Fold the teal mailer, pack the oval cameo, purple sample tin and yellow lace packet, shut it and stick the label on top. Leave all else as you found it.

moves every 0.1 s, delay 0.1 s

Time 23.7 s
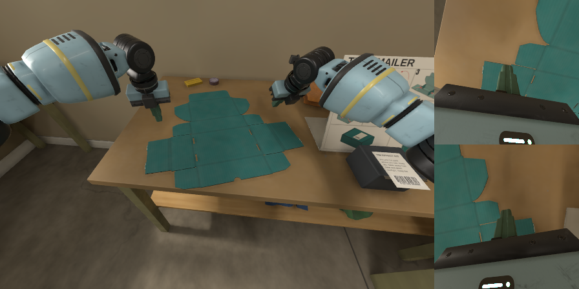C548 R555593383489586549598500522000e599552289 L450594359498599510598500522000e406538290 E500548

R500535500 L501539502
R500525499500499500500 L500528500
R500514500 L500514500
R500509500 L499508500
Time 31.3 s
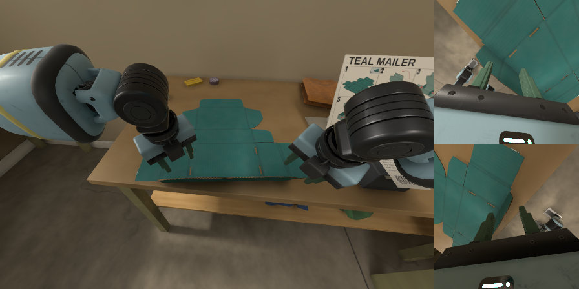C548 R549585302499595531567524430050e624547271 L474589309504598517579486559051e398530285 E500548

L475493476511479499500
L488497489505489499500
hold
hold
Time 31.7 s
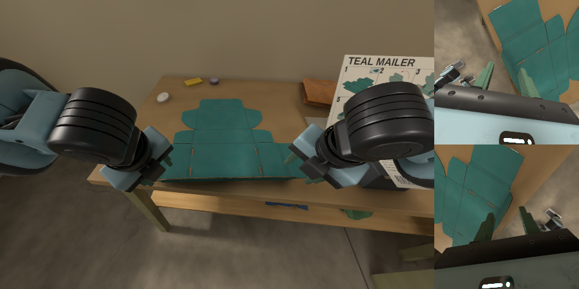C548 R549585302499595531567524430050e624547271 L465587301500595531562476575050e389528279 E500548

hold
hold
R500511502504501500500 L500511500504500500500
R500522504508502501500 L501522501508499500500
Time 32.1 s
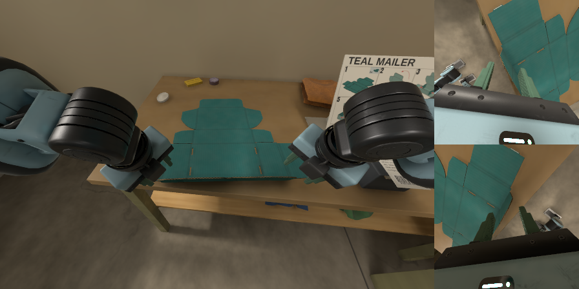C548 R549585303499595532567524430050e624547271 L466587301500595532562475574050e389528279 E500548

R500526504509502502500 L501526501509499500500
R500525504508502502497e503510494 L501525502508499500497e505512505
R500525507505501501500e501511496 L501525506505499500500e504512503
R500524510502500500497 L501524509502500500497e501515503
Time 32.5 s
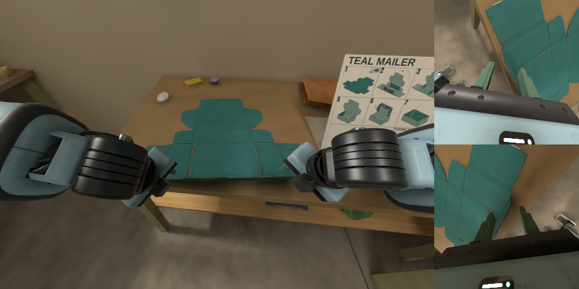C548 R549596304498590543564534431047e626552269 L466598302499590543561467572047e391533281 E500548

R500516507501500500497 L500516507501500500497e502509502
R500505503500500500497 L500506503500500500497
R500500500500500500497 L500500500500500500497
R500499500500500500497 L500498500500500500497
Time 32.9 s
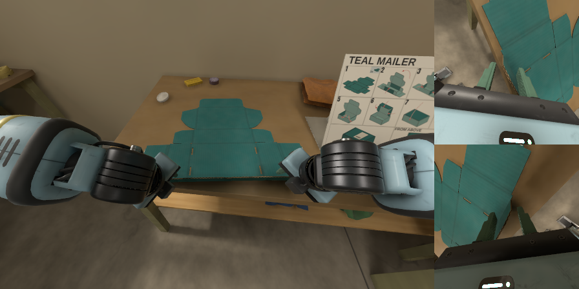C548 R549601307498590544564535432041e626556268 L466603304499590544561466571041e392537282 E500548

R500500500500500500497 L500500500500500500497
R500500500500500500497 L500500500500500500497
R500500500500500500497 L500500500500500500497
R500500500500500500497 L500500500500500500497
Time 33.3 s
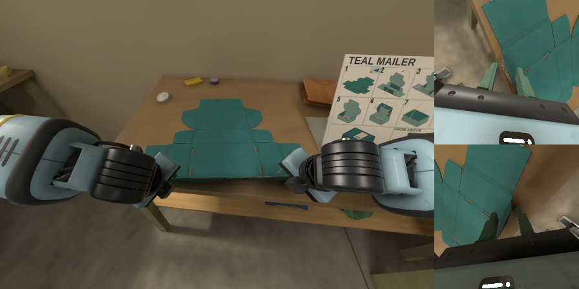C548 R549601307498590544564535432035e626556268 L466603304499590544561466571035e392537282 E500548

R500500500500500500497 L500500500500500500497
R500500500500500500497 L500500500500500500497
R500500500500500500497 L500500500500500500497
R500500500500500500497 L500500500500500500497
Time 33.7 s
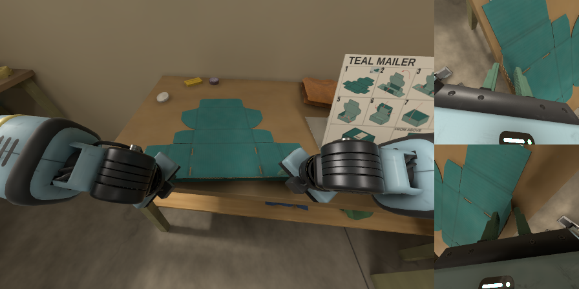C548 R549601307498590544564535432029e626556268 L466603304499590544561466571029e392537282 E500548

R500500500500500500497 L500500500500500500497
R500500500500500500497 L500500500500500500497
R500500500500500500497 L500500500500500500497
R500500500500500500497 L500500500500500500497
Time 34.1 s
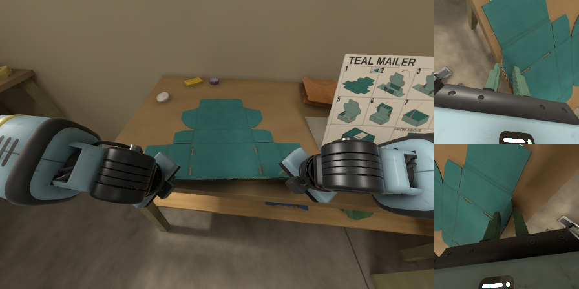C548 R549601307498590544564535432023e626556268 L466603304499590544561466571023e392537282 E500548

R500500500500500500497 L500500500500500500497
R500500500500500500497 L500500500500500500497
R500500500500500500496 L500500500500500500497
hold
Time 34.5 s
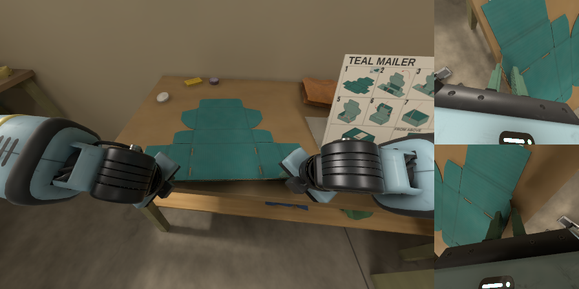C548 R549601307498590544564535432018e626556268 L466603304499590544561466571019e392537282 E500548

L499501499500500500497
hold
hold
R501501501500499499500 L499502500499501501500
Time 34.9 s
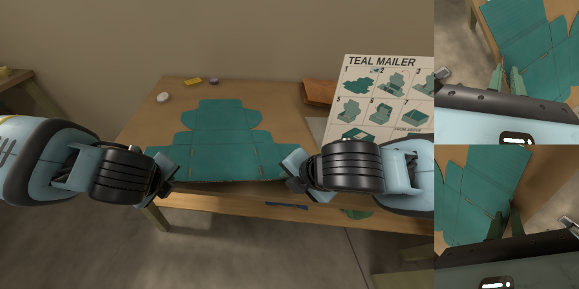C548 R549601307498590544564535432017e626556268 L466603304499589545561465571017e391537282 E500548

R500499503500493496500 L500500503499507504500
R500498506500486493500 L500499506499514507500
R499497508500481490500 L501498508499519510500
R498496509500478489500 L501497509499522512500
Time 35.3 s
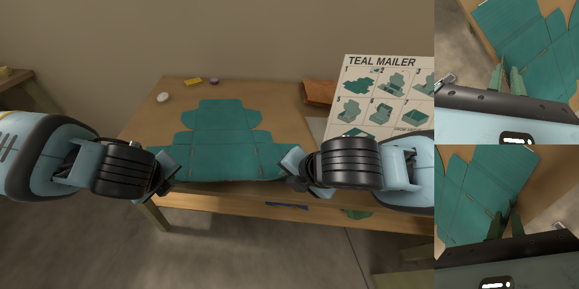C548 R549600309498590544575531442017e626555269 L466602306499590544572470562017e392536282 E500548

R496496511500476488500e495489507 L503497510499524512500e506486502
R495495512500475487500 L505496511500525513500
R493495512500474487500 L507496512500527514500
R491495511500473487500 L508496511499527514500
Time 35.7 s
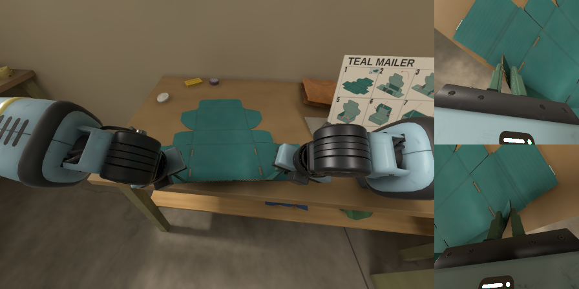C548 R546599313498590544595515473017e623552272 L468601311499590544593485532017e394531283 E500548

R490495509501473486500 L509496510500527514500e511486504
R488496508501475487497e488490512 L511497509500526513497
R487497506500484492500 L513497507500516508500
R485497506500494497497 L515497506500506503497
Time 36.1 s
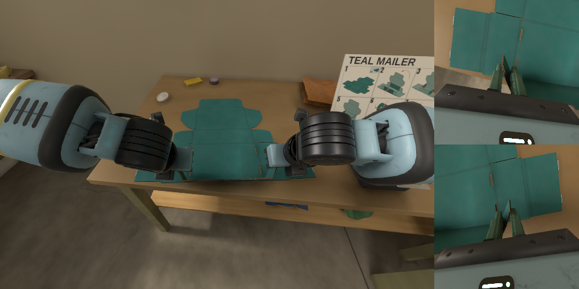C548 R541597317499590544599496511014e617548278 L473599315499590544600504494014e401525286 E500548

R483499503500497499497 L516498503500503501497
R482499501501495498500 L518499502500505502500
R482500498501485493497 L519500499500515507497
R482501496500475488500 L518501497500524512500
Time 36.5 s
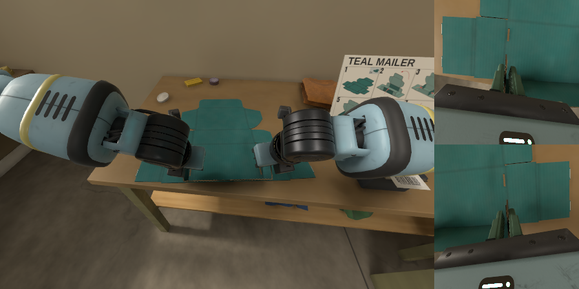C548 R534596318499590544598492519007e612548281 L480598316499590544599508487006e406525288 E500548

R484502495500472487497e487490509 L516502495500528514497
R491501496500482492500 L509502497500518509500
R497500498
R499500500500499500500
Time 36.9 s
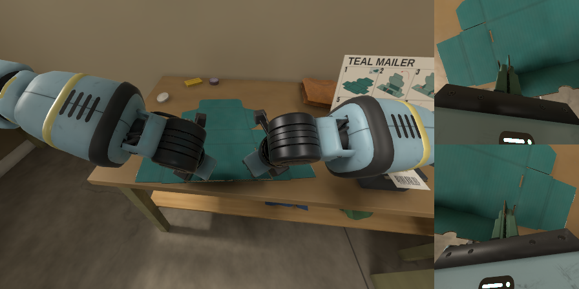C548 R529597316499590544585478548002e607545285 L485599315498590544588522457002e414522290 E500548

R499500500 L500500500500500499500
L500500500500500499507
R500500500500500500500 L500500500500500500500
R495502497500488495500 L505501497500512506500
R488504491500471487500 L512504493500529514500
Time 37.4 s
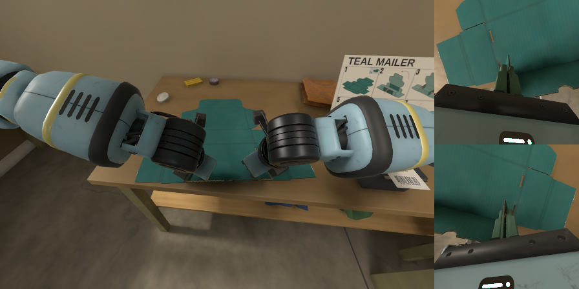C548 R529597316499590544584476549002e606544286 L485599315498590544587523456003e415522290 E500548

R487505488501463483500 L514505490500537517500e518491502
R489506487501465484500 L512506489500534516500e518489501
R493504491500477490500 L507504491500523510500
R497501496499490497500 L503502496500510504500
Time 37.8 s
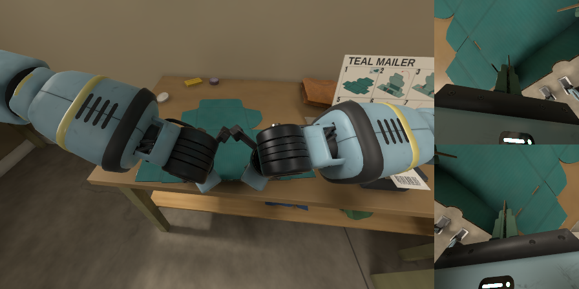C548 R524599311499590545543460581002e601541288 L490601310498590544548539422003e422518291 E500548

R501498503499506505500e505499497 L499498503500494496500
R505496509500523512500 L494496509500478488500
R509495511500532517500 L490495512500468483500
R511495511499534518500 L488495511500466482500
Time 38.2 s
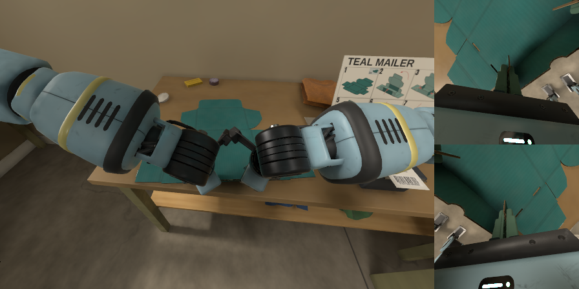C548 R525599313499590544555463575002e602542288 L489601312499590544559536428003e420520291 E500548

R514495510499534518500e514507492 L487495509500466482500e480508497
R515496508500534518500e515507491 L485496507501466482500e481508496
R516497505500534518500e514509490 L484497505501466483500e480508496
R516499503499534517500e516511489 L484498503500466483500
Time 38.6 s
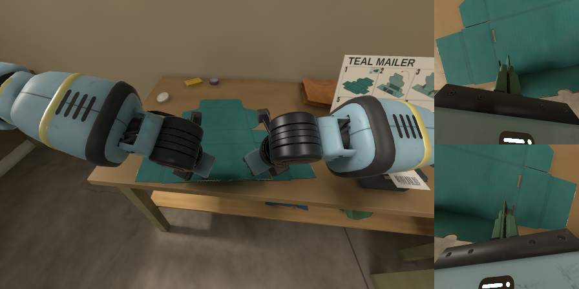C548 R531596317499590544592484536002e608546284 L483598315499590544594516469003e411523290 E500548

R512498502499525513500e510506492 L488498502500474487500
R505497501500511506500 L495497501500488494500
R492497501 L491497501
R478498502 L480498501
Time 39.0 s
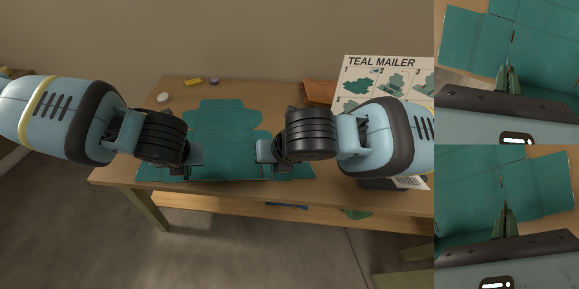C548 R536596318498590544600501501002e613548281 L478597317499590544600499505003e405526288 E500548

R469499502500500500500 L471500502
R467500502 L469500503
R468500503 L470500503e472501483
R469500503500500501538 L471500503500500500537e474499482
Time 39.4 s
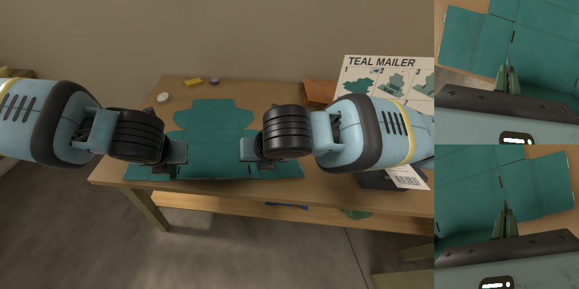C548 R525595319499590544600501501002e603549287 L467597317499590544600499505003e394527282 E500548

R477501502500501501500 L478500502500499499500
R491501500500504502500 L487501500500496498500
R501501500500506503500 L495501499500494498500
R504502500500506503500 L498501499500494498500
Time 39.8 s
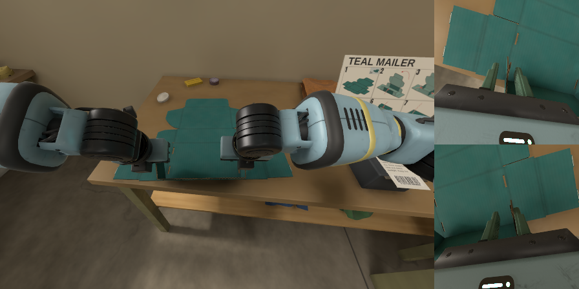C548 R516595320499590544600503498037e594550291 L458597318500590544600496507039e386528276 E500548

R503494496500504503500e503494499 L498494496500496498500
R501481490e502488500 L499482490500498499500
R501472486e502485500 L500473487
R501471486 L500472486
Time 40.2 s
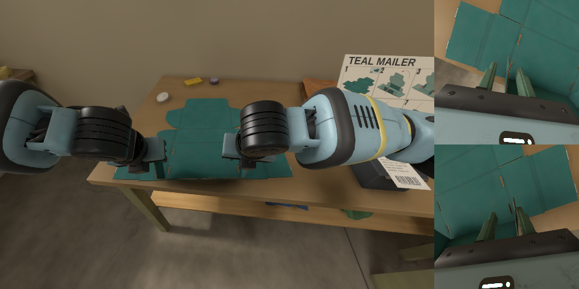C548 R517592317498590544599506492040e595548290 L457593316499590544599494514040e384526274 E500548

R500478500494497498500 L500478499494502501500
R499487519484493496500 L502487518485507503500
R502494534480492497500 L506494533482509503500
R505499539482493498503 L509498538485508502504e525499519
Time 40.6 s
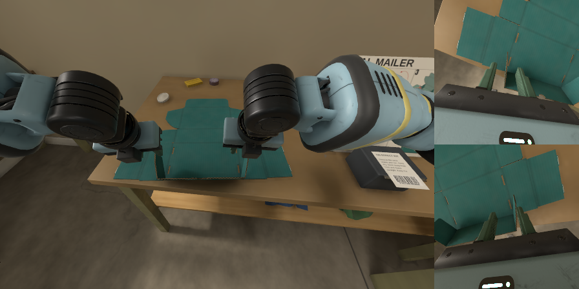C548 R517582318499594534600503496040e594543292 L457584316499594535599497510040e385522274 E500548

R509502541486495498500 L512501541491505501500e529499520
R513504544490497499500 L515503544
R516508546493499500500 L517507545500501500500
R517510547494500500505 L518509546502501500504
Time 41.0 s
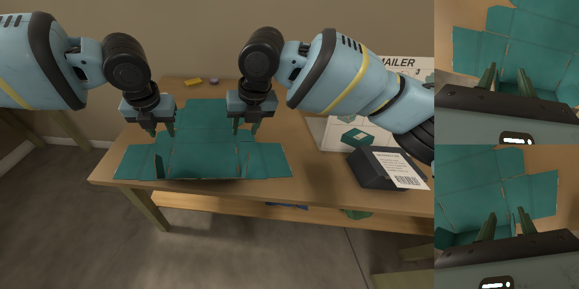C548 R521583338499600510600500504043e586542294 L463585337500598520600500502044e401523285 E500548

R515514544495500499500 L517513543503500500500
R513519538496500499500 L515518538503500500500
R511527528497500499500e477507504 L511526529503500500500e524515511
R508536519e484512502 L507535519e515517509
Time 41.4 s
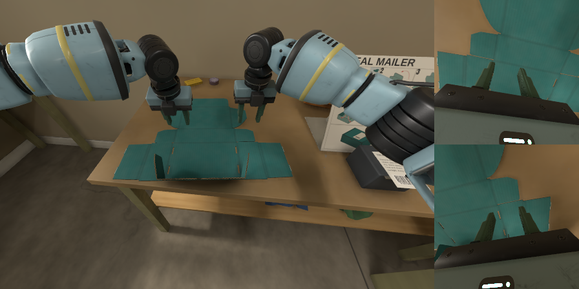C548 R527588354499600502600501504048e577544296 L469590352500598522600500501048e411528290 E500548

R504531510500500499500e492512500 L503530510e510515504
R501515504 L500515504
R500502501
hold
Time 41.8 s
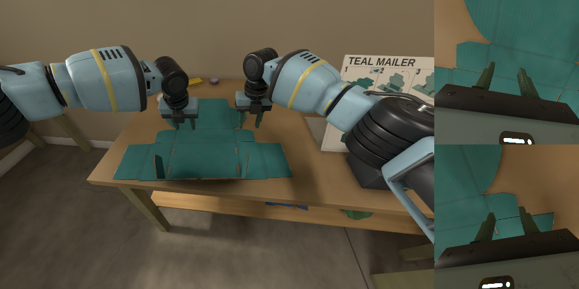C548 R529600360500600499600500504048e572547296 L471601358500597524600500501048e416533293 E500548

L500500499
hold
L500500500
R500500499
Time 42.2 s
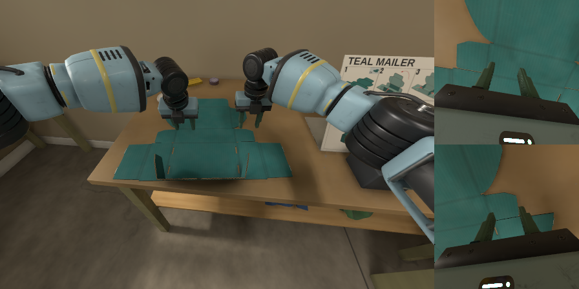C548 R529600360500600500600500504048e572548296 L471601358500597524600500501048e416533293 E500548

hold
hold
R502503500 L501502500
R507515498 L503514500500499500500
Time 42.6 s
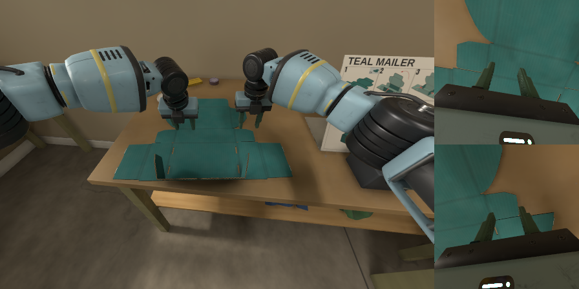C548 R529600360500600500600500504048e573548296 L471601358500597524600500501048e416533293 E500548

R511526497500501501500 L505527499
R508526498 L504527499500499500500
R502518500 L501518500
R499509500 L500509500
